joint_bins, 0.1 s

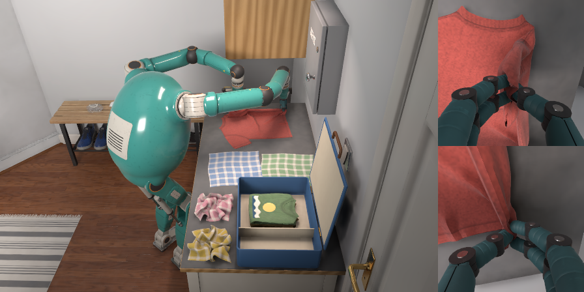R joints 96 51 -68 58 85 -79 -13, 675 -262 49, 14 3 -99, 75 65 12, 0, tips 0 -6 146, 12 7 147, -12 5 147. L joints 117 15 -79 78 -93 93 130, 459 -117 98, 14 13 -98, 73 66 19, 0, tips 0 6 146, 12 -6 148, -12 -5 147. Torso joints 419. Base. Camera -849 -1404 1187, 54 60 -59, 72 -69 -4

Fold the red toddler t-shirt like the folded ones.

125 132 130 133 129 131 125 0 128 128 128 128 128 128 128 128 128 127 124 126 129 126 127 132 0 128 128 128 128 128 128 128 128 128 128 128 128 128
